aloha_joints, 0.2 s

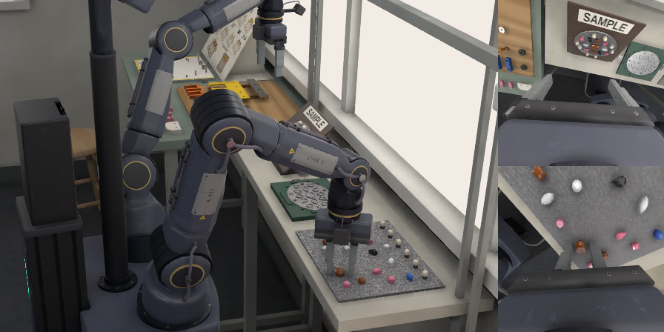R joints 4 8 1 111 -23 62 -48, 387 -280 17, 0 0 -100, 82 -57 -1, 33. L joints -2 24 -3 42 -20 112 -9, 491 351 259, 0 0 -100, 0 -100 0, 110. Torso joints 378. Base. Camera -297 -1476 857, 34 85 -41, 93 -37 1
[-0.027, 0.415, -0.049, 0.729, -0.358, 1.961, -0.162, 1.00, 0.063, 0.132, 0.010, 1.934, -0.394, 1.084, -0.836, 0.30, 0.378, 0.000, 0.000, 0.000]

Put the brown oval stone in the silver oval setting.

[-0.027, 0.415, -0.049, 0.729, -0.358, 1.961, -0.162, 1.00, 0.061, 0.133, 0.011, 1.934, -0.394, 1.086, -0.833, 0.00, 0.378, 0.000, 0.000, 0.000]
